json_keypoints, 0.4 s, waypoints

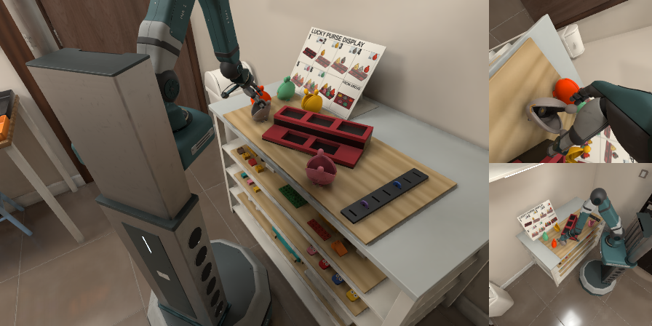R 515 -78 907, 24 -50 -83, 86 50 -5, 92, tips 15 -7 124, 21 100 126, 4 100 125. Base. Camera -439 -507 1440, 67 38 -63, 42 -90 -9
{"arm": {"points": [485.2, -17.9, 1006.6, 466.1, -105.7, 909.3, 563.0, -49.6, 904.2], "thumb": [14.7, -6.7, 124.3], "index": [20.7, 100.4, 125.5], "middle": [4.3, 100.4, 125.1]}, "base": [0.0, 0.0, 0.000]}

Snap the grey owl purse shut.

{"arm": {"points": [484.2, -17.4, 980.1, 465.3, -105.3, 882.8, 562.2, -49.0, 877.8], "index": [20.7, 100.4, 125.6], "middle": [4.4, 100.6, 125.1]}, "base": [0.1, 0.0, 0.001]}
